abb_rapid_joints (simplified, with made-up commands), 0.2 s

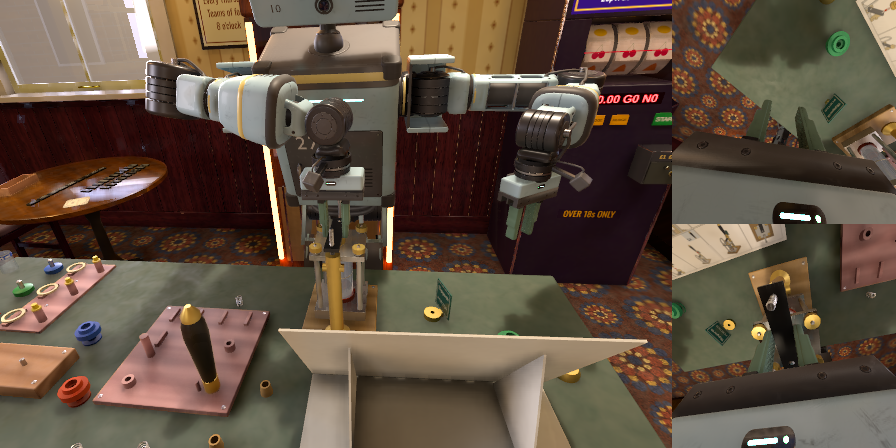R joints 123 5 -101 91 -77 80 84, 437 46 1005, 0 0 -100, -1 -100 0, 27. L joints 111 89 -95 126 87 -86 -110, 345 420 961, 0 0 -100, 54 -84 0, 34. Torso joints 455. Base. Camera 1042 137 1346, -87 -13 -47, -12 99 -5
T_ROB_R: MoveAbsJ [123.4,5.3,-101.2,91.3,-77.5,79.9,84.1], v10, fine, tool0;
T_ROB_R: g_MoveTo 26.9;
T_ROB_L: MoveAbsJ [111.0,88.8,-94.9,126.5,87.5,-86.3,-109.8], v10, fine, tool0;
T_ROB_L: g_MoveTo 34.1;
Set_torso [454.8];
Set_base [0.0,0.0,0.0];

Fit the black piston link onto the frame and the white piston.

T_ROB_R: MoveAbsJ [123.0,5.2,-101.5,91.3,-77.9,79.5,84.2], v30, fine, tool0;
T_ROB_R: g_MoveTo 0.0;
T_ROB_L: MoveAbsJ [110.4,87.8,-95.1,124.8,87.0,-85.5,-107.9], v50, fine, tool0;
T_ROB_L: g_MoveTo 62.2;
